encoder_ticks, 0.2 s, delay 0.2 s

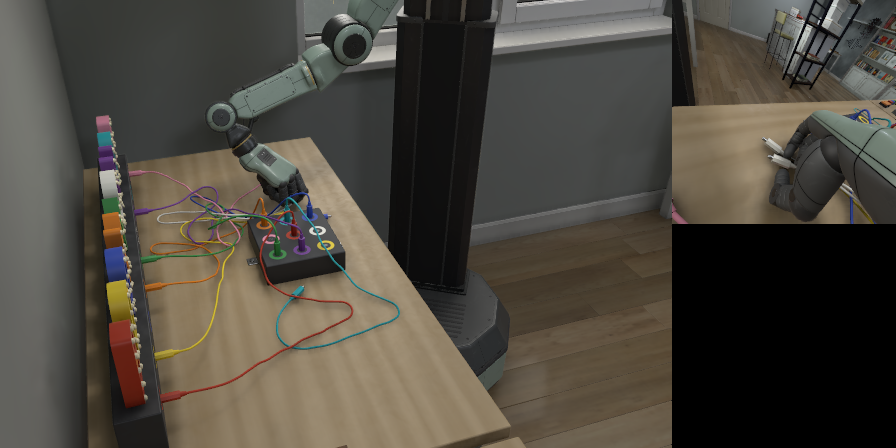R joints 55 30 42 21 -104 -127, 361 -312 4, -20 5 -98, 26 97 0, 10, tips 23 36 129, 24 77 130, 8 52 90, -14 48 80. Torso joints 767. Base. Camera 1710 186 840, -82 -22 -53, -26 97 -1
2674,2386,2526,2291,868,605,10,23,36,129,24,77,130,8,52,90,-14,48,80,767,0,0,2048

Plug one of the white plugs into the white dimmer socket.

2683,2413,2465,2284,897,586,9,23,36,129,23,77,131,8,52,90,-14,48,80,767,0,0,2048
